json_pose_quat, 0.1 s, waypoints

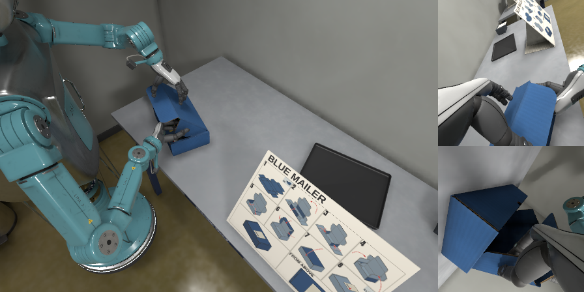R 461 -90 904, 99 0 -12, 0 100 0, 0, tips 17 30 124, 20 43 123, 6 43 123. L 437 -9 991, -21 1 -98, -82 54 18, 84, tips 15 3 124, 21 -96 126, 4 -96 125. Base. Camera 287 -735 1622, 28 55 -79, 90 -43 1
{"right": {"position": [0.461, -0.090, 0.904], "rotation": [0.664, 0.000, 0.747, 0.001], "gripper": 0.000, "thumb": [0.017, 0.030, 0.124], "index": [0.020, 0.043, 0.123], "middle": [0.006, 0.043, 0.123]}, "left": {"position": [0.437, -0.009, 0.991], "rotation": [0.091, 0.479, -0.872, -0.056], "gripper": 0.084, "thumb": [0.015, 0.003, 0.124], "index": [0.021, -0.096, 0.126], "middle": [0.004, -0.096, 0.125]}, "base": [0.000, 0.000, 0.000]}

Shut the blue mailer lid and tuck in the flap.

{"right": {"position": [0.462, -0.090, 0.903], "rotation": [0.663, 0.000, 0.748, 0.002], "thumb": [0.022, 0.044, 0.120], "index": [0.020, 0.037, 0.120], "middle": [0.005, 0.039, 0.121]}, "left": {"position": [0.436, -0.005, 0.971], "rotation": [0.086, 0.479, -0.872, -0.046], "gripper": 0.083, "index": [0.021, -0.095, 0.126], "middle": [0.004, -0.095, 0.125]}, "base": [0.001, 0.000, 0.000]}
